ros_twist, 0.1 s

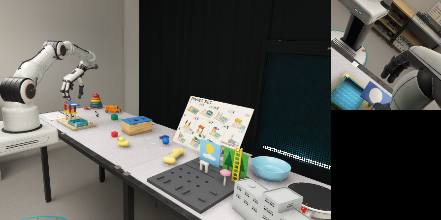R 501 401 201, -2 0 -100, -99 -10 1, 63, tips 21 24 176, 34 108 178, 9 108 178, -14 58 93, -30 55 85. Base. Camera -282 -1322 587, 67 70 -25, 73 -68 3

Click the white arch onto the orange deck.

twist: {linear: {x: -0.005, y: -0.001, z: 0.004}, angular: {x: 0.00, y: 0.00, z: 0.00}}
gripper: {position: 0.063}
thumb: {thumb_x: 0.000, thumb_y: 0.000, thumb_z: 0.000}
index: {index_x: 0.000, index_y: 0.000, index_z: 0.000}
middle: {middle_x: 0.000, middle_y: 0.000, middle_z: 0.000}
ring: {ring_x: 0.000, ring_y: 0.000, ring_z: 0.000}
little: {little_x: 0.000, little_y: 0.000, little_z: 0.000}
cmd_vel: {linear: {x: 0.068, y: -0.105}, angular: {z: 0.00}}
